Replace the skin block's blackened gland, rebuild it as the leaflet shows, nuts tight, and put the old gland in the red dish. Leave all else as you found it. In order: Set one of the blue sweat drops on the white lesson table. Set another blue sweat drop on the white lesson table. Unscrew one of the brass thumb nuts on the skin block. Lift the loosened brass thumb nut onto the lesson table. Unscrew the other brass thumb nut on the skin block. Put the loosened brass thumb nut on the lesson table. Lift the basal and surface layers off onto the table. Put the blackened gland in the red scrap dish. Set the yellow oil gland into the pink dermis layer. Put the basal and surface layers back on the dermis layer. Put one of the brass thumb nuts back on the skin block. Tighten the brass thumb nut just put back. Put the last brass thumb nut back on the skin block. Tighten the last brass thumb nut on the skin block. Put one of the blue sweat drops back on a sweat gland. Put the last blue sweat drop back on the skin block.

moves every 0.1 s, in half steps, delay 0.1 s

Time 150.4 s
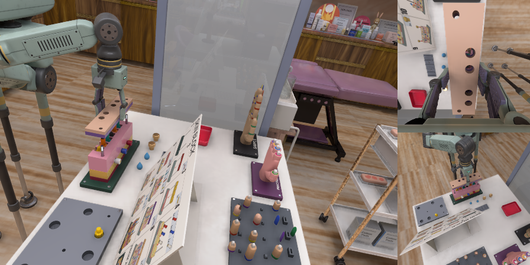C533 R450602427500600500401500514056e368572407

R522474439
R524498418
R523512403
R517522398
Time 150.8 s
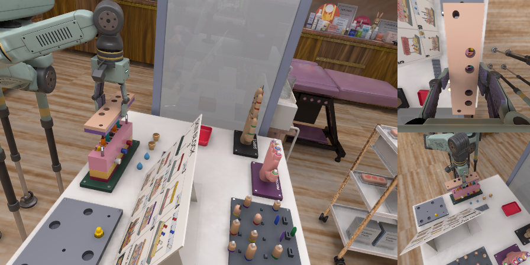C533 R454597413500600501401499514056e373574406

R510528398
R501534397
R496538396
R488542399
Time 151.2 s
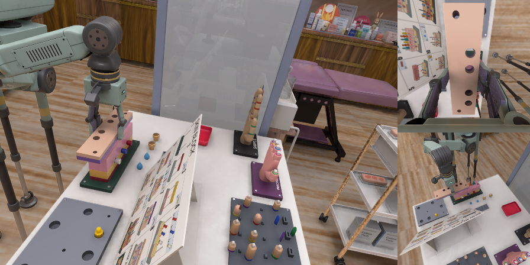C533 R456603391500600501401499514056e374578404

R481544403
R474548407
R470552413
R467558418
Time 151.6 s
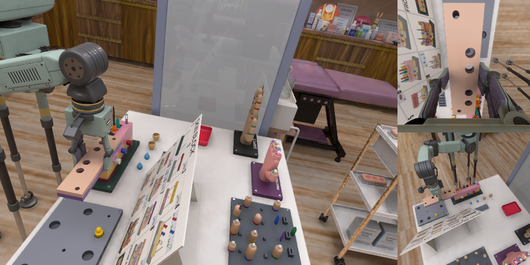C533 R452613371500600501401500514056e373584402

R465566422
R463572430
R462576441
R467582455
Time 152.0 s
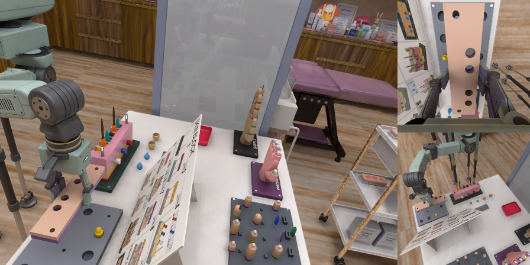C533 R444628355500600501401500514056e368592399

R476580468
R488566484
R492548493
R499528498
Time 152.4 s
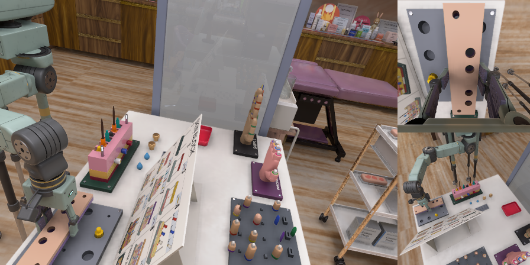C533 R440644349500600500401500514056e365599398

R499514498
R500504500
hold
hold
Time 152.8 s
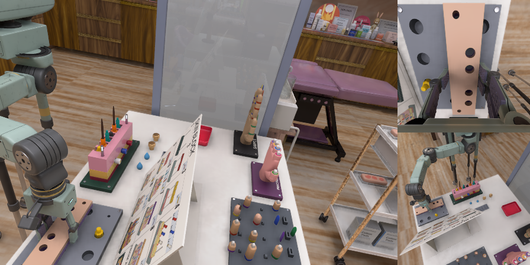C533 R439647349500600500401500514056e364600397

R500500500500500500516
hold
hold
hold
hold
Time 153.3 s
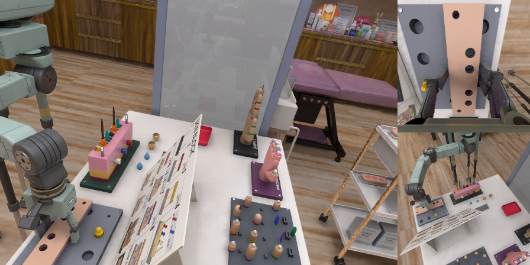C533 R439647349500600500401500514071e364600397

hold
R501496502
R501486502
R507472510
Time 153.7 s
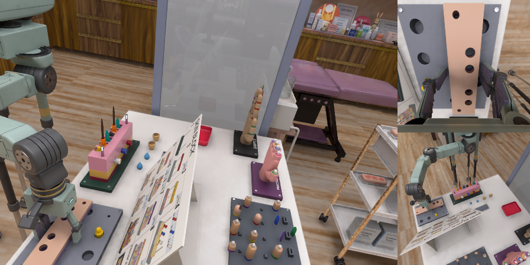C533 R439645349500600500401500514072e364600398

R517458523
R531450542500500500494
R542450561500498500500
R549452573500498500487
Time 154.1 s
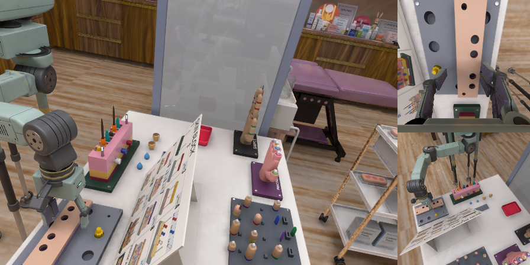C533 R444637356500600500401500514069e366596398

R550456582
R547460584500498500489
R544462587
R538462589501498502486
